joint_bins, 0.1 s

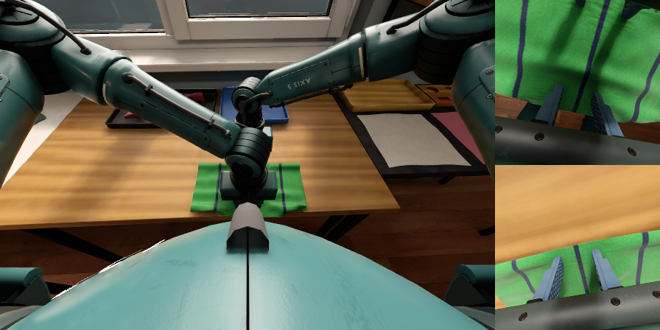R joints 106 7 -123 88 -64 63 68, 433 -5 15, -10 -1 -99, 0 -100 1, 42. L joints 103 10 -114 119 85 -67 109, 315 -2 15, 10 0 -100, 1 -100 0, 42. Torso joints 312. Base. Head 0 52. Camera 104 0 434, 62 0 -78, 0 -100 0

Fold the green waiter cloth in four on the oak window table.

128 128 128 128 128 128 128 98 128 128 128 128 128 128 128 97 128 128 128 128 128 128
